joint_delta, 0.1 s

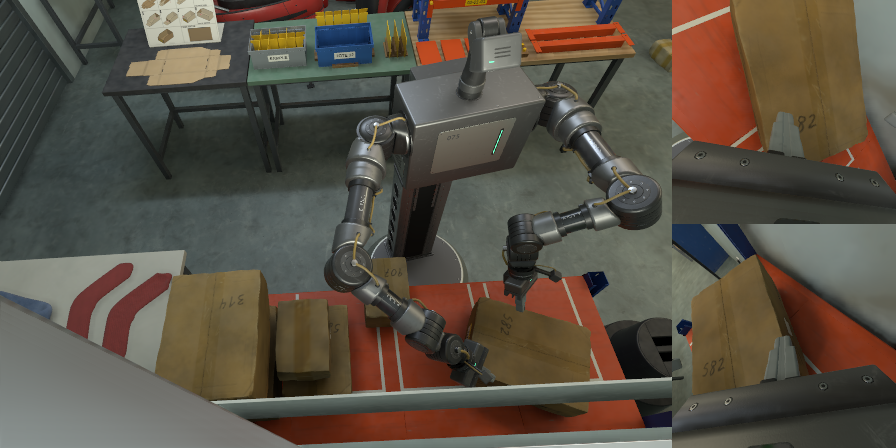R joints 83 29 -107 79 -25 7 -82, 674 -99 177, 33 62 -71, 74 -64 -21, 0. L joints 98 1 -120 112 -72 -30 59, 511 68 176, 49 5 -87, 52 -81 25, 0. Torso joints 830. Base. Camera 826 -486 1318, -54 7 -84, 21 98 -6

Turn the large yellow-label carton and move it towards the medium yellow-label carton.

R493465497434521557458500 L522487466510508525565500 B500500500
